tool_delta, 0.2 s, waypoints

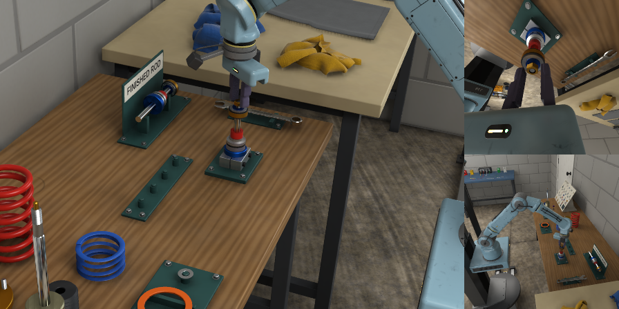R 48 699 1398, 0 100 1, -56 -1 83, 26. Camera 860, 3 51 86, 100 -6 0

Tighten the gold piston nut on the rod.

R506499500500500442500
